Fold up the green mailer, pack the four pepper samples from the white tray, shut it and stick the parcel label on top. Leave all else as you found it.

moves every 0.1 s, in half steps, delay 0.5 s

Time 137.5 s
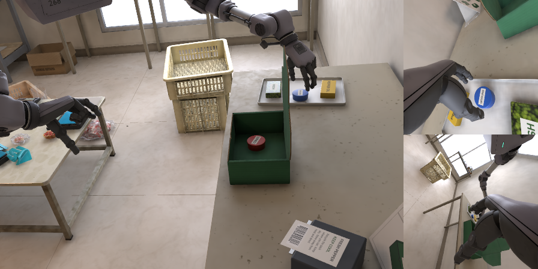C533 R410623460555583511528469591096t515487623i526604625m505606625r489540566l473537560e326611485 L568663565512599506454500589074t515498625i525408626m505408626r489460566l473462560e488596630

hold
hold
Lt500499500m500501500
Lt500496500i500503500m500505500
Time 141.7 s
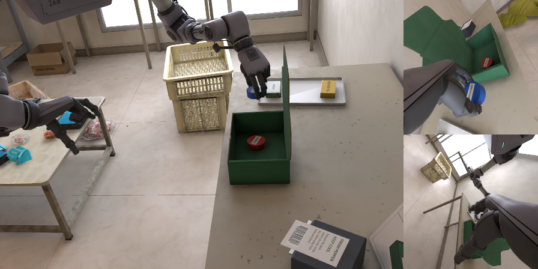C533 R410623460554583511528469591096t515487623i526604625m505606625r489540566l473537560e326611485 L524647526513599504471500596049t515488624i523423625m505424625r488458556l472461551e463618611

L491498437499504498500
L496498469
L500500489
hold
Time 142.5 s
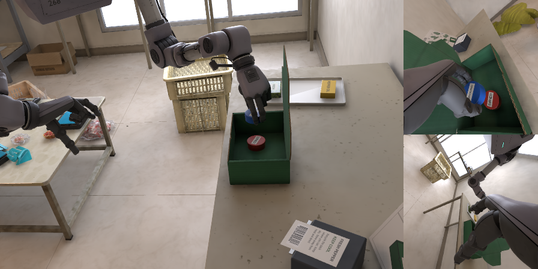C533 R410623460555583511528469591096t515487623i526604625m505606625r489540566l473537560e326611485 L520647497514599503478500597049t515488624i523423625m505424625r488458556l472461551e454620572

L500560500
L500550500
L500540500
L500528500
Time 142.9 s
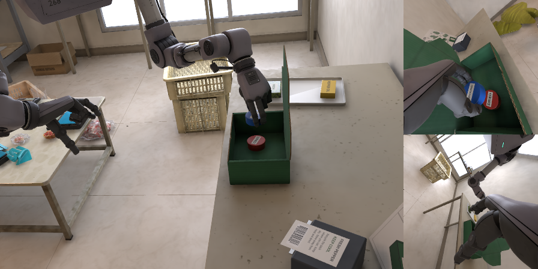C533 R410623460555583511528469591096t515487623i526604625m505606625r489540566l473537560e326611485 L520652498514599503478500597049t515488624i523423625m505424625r488458556l472461551e453620573

L500520500t502491500i500505500m500505499r500499500l500499500
L500510500t501497500i500502500m500502500r500499500
Lt499500500i500499500m500499500r500501500l500501500
Lt499500500r500501500l500501500
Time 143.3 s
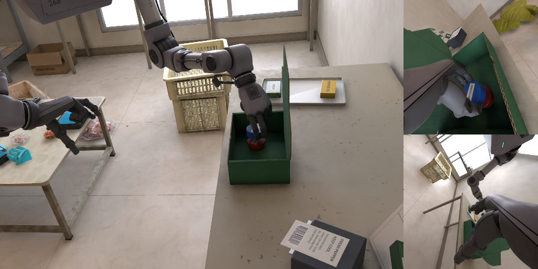C533 R410623460555583511528469591096t515487623i526604625m505606625r489540566l473537560e326611485 L520663498514599503478500597049t515488624i523423625m505424625r488458556l472461551e452620575

Lt499500500i500499500m500499500
Lt500501500i500499500m500499500
Lt500503500i500497500m500497500
Lt500506500i501493500m500491500r500501503l500501502
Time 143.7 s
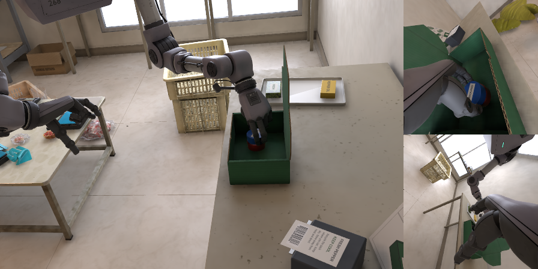C533 R410623460555583511528469591096t515487623i526604625m505606625r489540566l473537560e326611485 L520665498514599503478500597051t515489625i523422625m505423626r488458556l472460551e452620575

Lt501508500i501490500m500489500r500501505l500501505
Lt501505500m500491500r500500507l500502505
Lt501501500r500501506l500501505
Lr500501505l500500504
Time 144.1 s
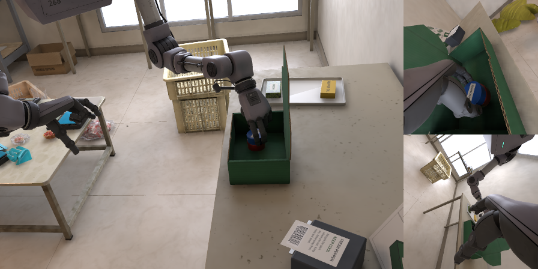C533 R410623460555583511528469591096t515487623i526604625m505606625r489540566l473537560e326611485 L520665498514599503478500597054t514491625i523421625m505422626r488458556l472461551e452620575

L500494500i500499500
L500458500r500500502
L502420506i500502500m500502500
L507414532500494500500t500496500i500505500m500505500
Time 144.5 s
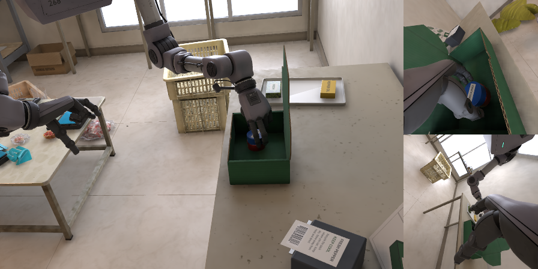C533 R410623460555583511528469591096t515487623i526604625m505606625r489540566l473537560e326611485 L520665498514599503478500597071t515497625i524411625m505411626r489459563l473463557e452620575

L508436562500486500500
L508468588501478502500i500504500m500504500
L510486602501474502500t499500500i500500499m500501500
L512496608500474500500t500497500i500502500m500503500r500500499
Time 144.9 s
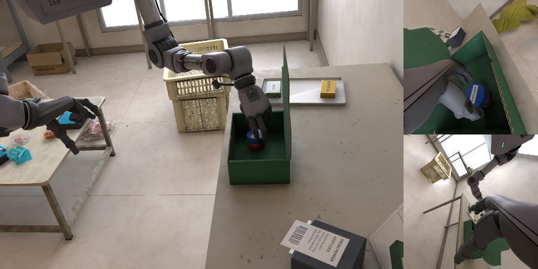C533 R410623460555583511528469591096t515487623i526604625m505606625r489540566l473537560e326611485 L520657498514599503478500597070t515496625i524411625m505411626r489460566l473462559e452620575

L513498605500476500500t500500499i500501500m500501500r500500501
L513498605500476500500t500501500r500500501
L513498605500474500500t500499500m500499500r500500501
L514498607500474500500i500499500
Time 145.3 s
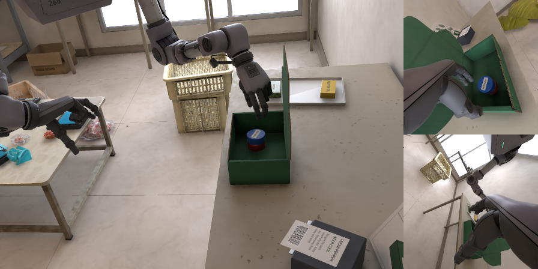C533 R410622460555583511528469591096t515487623i526604625m505606625r489540566l473537560e326611485 L522648514513599505464500593062t515493625i524416625m505416626r489460566l473462559e454622589

L518500603501474502500
L542502586501474502500
L568506570500472500500
L588510546500472500500
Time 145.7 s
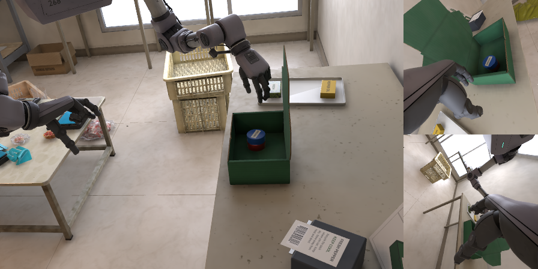C533 R410622460555583511528469591096t515487623i526604625m505606625r489540566l473537560e326611485 L525647536512599507448501586061t515493624i524417625m505417626r489460567l473462559e459618616

L598514533500472500500
L603514525500474500500
L605514524501474497500
L602516523501474497500
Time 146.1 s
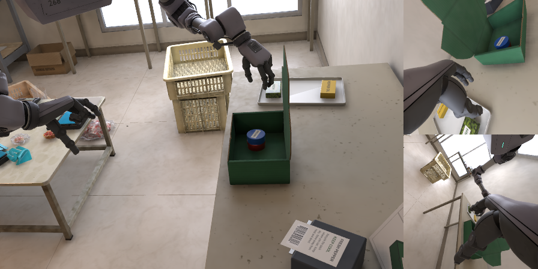C533 R410623460555583511528469591096t515487623i526604625m505606625r489540566l473537560e326611485 L533648555510599509433500574059t515491625i524416625m505416626r489460567l473462559e470603638

L600516522502474499500
L602516523500476500500
L602514523499476498500
L603516525501474497500
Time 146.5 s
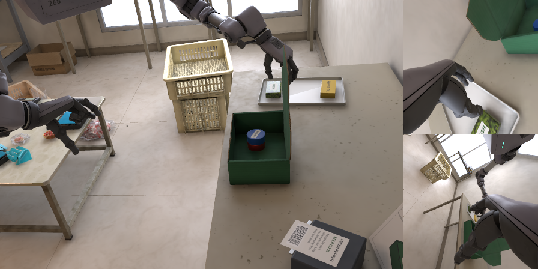C533 R410623460555583511528469591096t515487623i526604625m505606625r489540566l473537560e326611485 L557651561508599511419500558059t515491625i524416625m505416626r489460567l473462559e479600634

L597516521502476499500
L584514515502480499500
L558508511501486497500
L528506506501492497500
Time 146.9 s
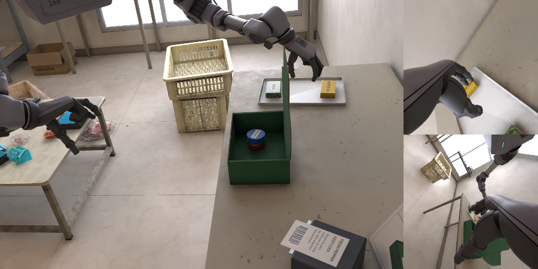C533 R410623460555583511528469591096t515487623i526604625m505606625r489540566l473537560e326611485 L578654566505599512410500543059t515491625i524416625m505416626r489460567l473462559e486601621

hold
L501502497
hold
hold
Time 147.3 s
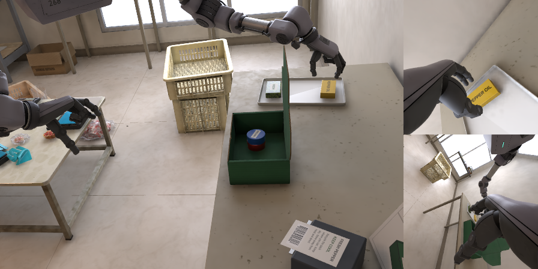C533 R410622460555583511528469591096t515487623i526604625m505606625r489540566l473537560e326611485 L593656570504599513405500531059t515491625i524416625m505416626r489460567l473462559e494600606

hold
hold
L499500498
L498500496
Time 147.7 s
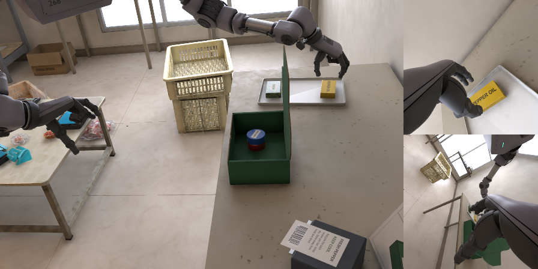C533 R410623460555583511528469591096t515487623i526604625m505606625r489540566l473537560e326611485 L594657570504599513405500530059t515491625i524416625m505416626r489460567l473462559e494600604

hold
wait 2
L497520503
L495542504
L493554503
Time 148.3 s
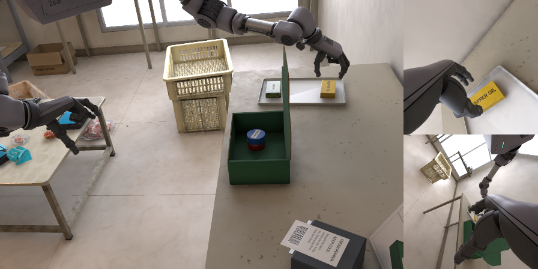C533 R410623460555583511528469591096t515487623i526604625m505606625r489540566l473537560e326611485 L594657570504599513405500530059t515491625i524416625m505416626r489460567l473462559e494600604

L498548501
L500538500
L500528500
L500514500
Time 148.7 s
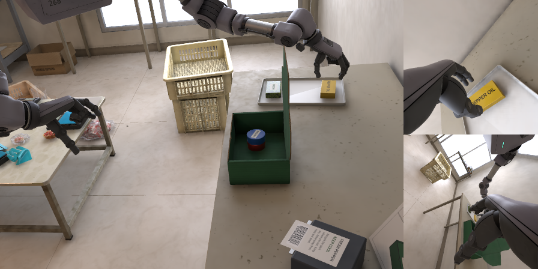C533 R410623460555583511528469591096t515487623i526604625m505606625r489540566l473537560e326611485 L593662570504599513405500530059t515491625i524416625m505416626r489460567l473462559e494601603

L500506500
hold
Lt500499500i500502500m500502500
Lt500496500i500505500m500505500
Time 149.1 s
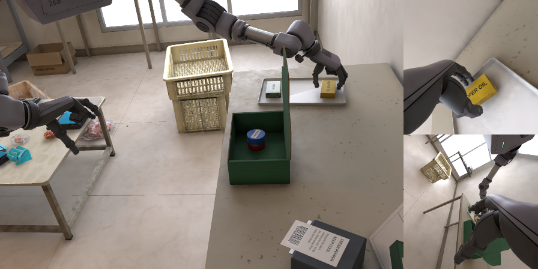C533 R410623460555583511528469591096t515487623i526604625m505606625r489540566l473537560e326611485 L593669570504599513405500530059t515491625i524416625m505416626r489460567l473462559e493602598

Lm500505500
Lt500496500i500505500m500505500
Lt500496500i500505500m500506500
Lt500496500i500505500m500506500
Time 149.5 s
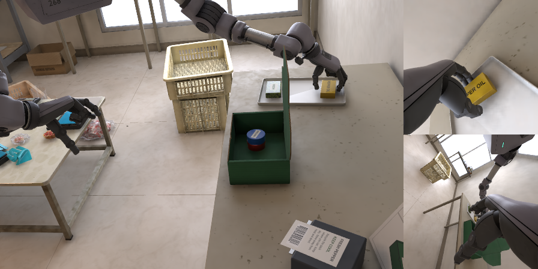C533 R410623460555583511528469591096t515487623i526604625m505606625r489540566l473537560e326611485 L593670570504599513405500530058t515490625i524417625m505417626r489460567l473462559e493602598

Lt500501500i500505500m500501500
Lt500497500i500501500m500501499r500500499
Lt500492499i500501500m500503499r500500498l500500499
Lt501486498i500503499m500506498r500500497l500500497
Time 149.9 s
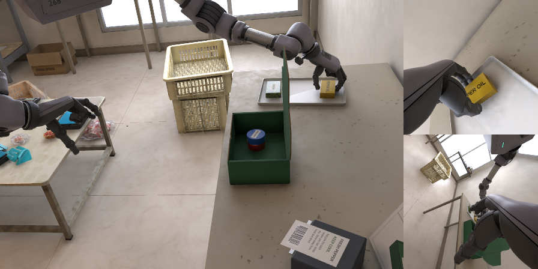C533 R410623460555583511528469591096t515487623i526604625m505606625r489540566l473537560e326611485 L593670570504599513405500530049t515486625i523422625m505423626r489460567l473462559e493602598

L500492500500502500500i500504499r500500497
L493458499500504500500i499507499m500508498r500500497
L479424496500506500500r500500497l500500498
L446424490500514500500r500500497l500500498
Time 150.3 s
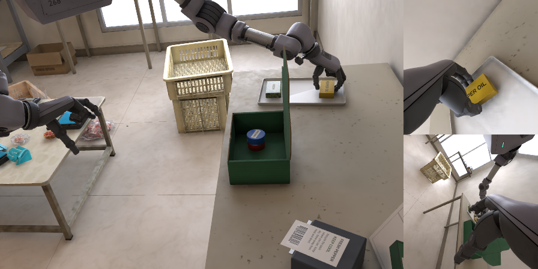C533 R410623460555583511528469591096t515487623i526604625m505606625r489540566l473537560e326611485 L593670570504599513405500530047t515486625i523424625m505424625r489460566l473462559e493602598

L414450479500524500500t500488499r500500497l500500498
L392472473499530503500r500499497l500499498
L389480472499530503500
L391482471501530502500t501487498i500505499r500499498l500499498
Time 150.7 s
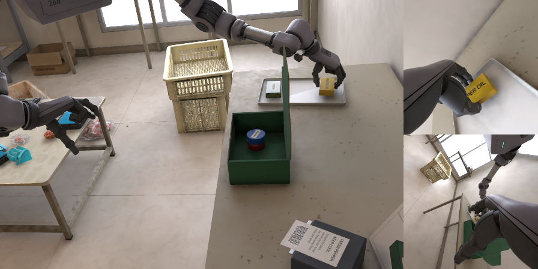C533 R410622460555583511528469591096t515487623i526604625m505606625r489540566l473537560e326611485 L591662570505599513405501532045t515485624i523424625m505425625r489460562l473462556e492602605

L388482470501532502500
L389484472499532503500r500499498l500499498
L389482472499532503500
L391484471499530503500
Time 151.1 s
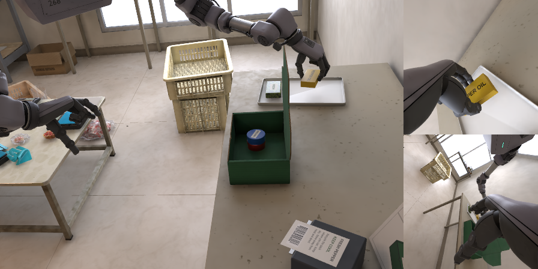C533 R410623460554583511528469591096t515487623i526604625m505606625r489540566l473537560e326611485 L572654565508599512413501549045t515485625i523425625m505425625r488459558l473461554e485602624

L394484468499530503500
L400484452499534503500
L419488434501534502500
L443492409500534500500
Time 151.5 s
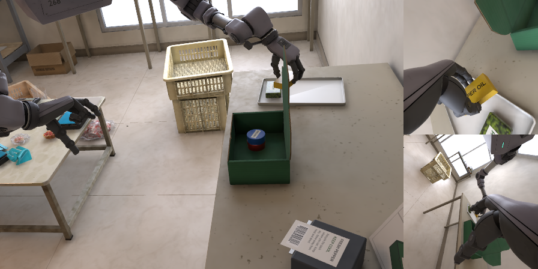C533 R410623460555583511528469591096t515487623i526604625m505606625r489540566l473537560e326611485 L547650559510599511427500569045t515485624i523425625m505425625r488458556l472460551e477600636

L467496394498532501500
L483498390499532503500
L489498390500532500500
L488498386500532500500
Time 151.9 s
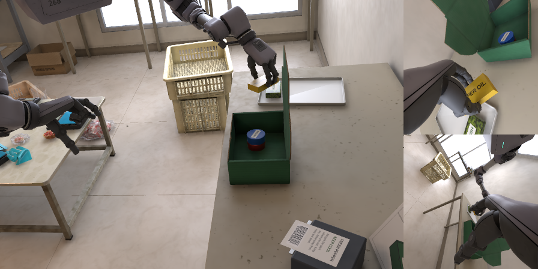C533 R410623460555583511528469591096t515487623i526604625m505606625r489540566l473537560e326611485 L528647548512599508445500584045t515485624i523425625m505425625r488458556l472460551e468606635

L488498388500530500500
L490498387500530500500
L490498387500530500500
L488498388500530500500
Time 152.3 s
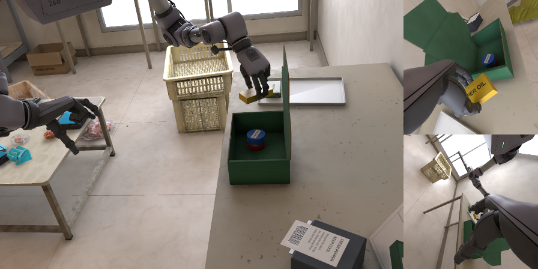C533 R410623460555583511528469591096t515487623i526604625m505606625r489540566l473537560e326611485 L525647528513599505463500593045t515485624i523425625m505425625r488458556l472460551e460619608

L489498390498530501500
L489500390498530501500
L491500393500528500500
L490498413499522498500
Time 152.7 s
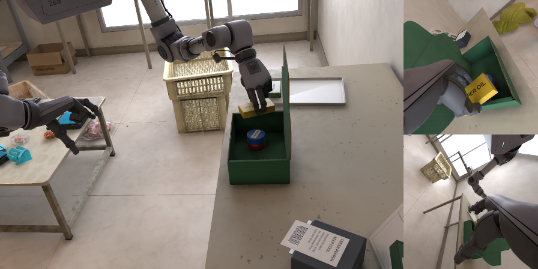C533 R410623460555583511528469591096t515487623i526604625m505606625r489540566l473537560e326611485 L522647502514599502486499599045t515485624i523425625m505425625r488458556l472460551e458620581

L493498436499516498500
L497500467500510500500
hold
L501498502498500501500
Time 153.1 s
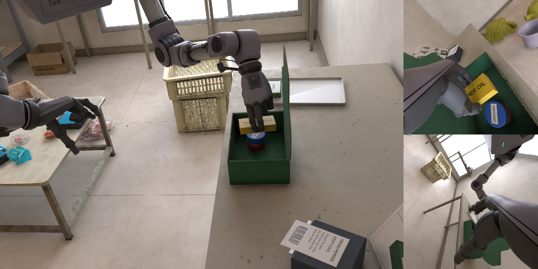C533 R410623460555583511528469591096t515487623i526604625m505606625r489540566l473537560e326611485 L519647480513599500507499600045t515485624i523425625m505425625r488458556l472460551e460614560

hold
L500500500
hold
L500500500
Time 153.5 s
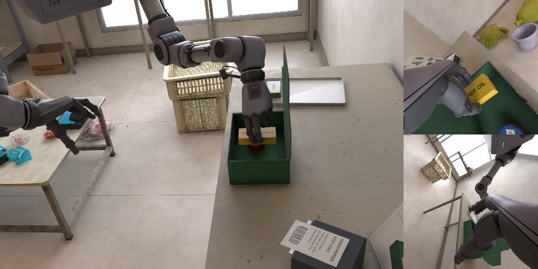C533 R410623460555583511528469591096t515487623i526604625m505606625r489540566l473537560e326611485 L519647473514599499513499599045t515485624i523425625m505425625r488458556l472460551e461610553

L501504502t502488499m500506499r500499500
L501532502
L502564499
L500582500
